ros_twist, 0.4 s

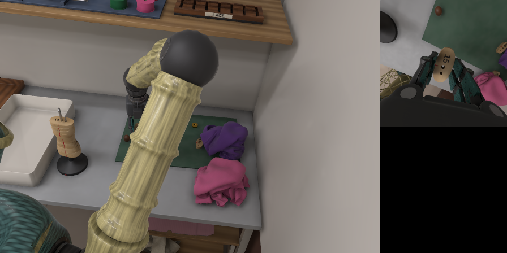R 678 -150 204, 1 -1 -100, 27 -96 1, 37. Base. Camera -204 -415 1058, 74 6 -67, 15 -99 8

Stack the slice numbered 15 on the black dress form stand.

twist: {linear: {x: -0.126, y: 0.203, z: 0.125}, angular: {x: 0.02, y: 0.01, z: 1.71}}
gripper: {position: 0.028}
cmd_vel: {linear: {x: 0.000, y: 0.000}, angular: {z: 0.000}}
